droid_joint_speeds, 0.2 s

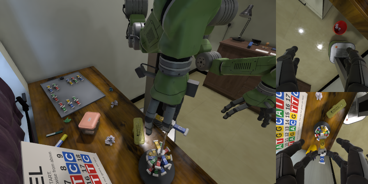R joints -24 45 49 25 111 161 -30, 605 45 309, 1 5 -100, -96 29 0, 86, tips 19 -55 147, 18 48 150, -18 18 146, -18 -18 146. L joints 35 -36 85 70 105 165 160, 359 390 156, 0 0 -100, 0 -100 0, 126, tips 18 74 147, 18 -74 147, -18 -74 147, -18 74 147. Torso joints 690. Base. Camera 840 27 579, -76 -19 -63, -27 96 3

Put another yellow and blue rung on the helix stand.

[0.00, 0.00, 0.00, 0.00, 0.00, 0.00, 0.00, 0.28, 0.000, 0.000, 0.000, 0.000, 0.000, 0.000, 0.000, 0.000, 0.000, 0.000, 0.000, 0.000, 0.00, 0.00, 0.00, 0.00, 0.00, 0.00, 0.00, 0.00, 0.000, 0.000, 0.000, 0.000, 0.000, 0.000, 0.000, 0.000, 0.000, 0.000, 0.000, 0.000, 0.000, 0.000, 0.000, 0.00]
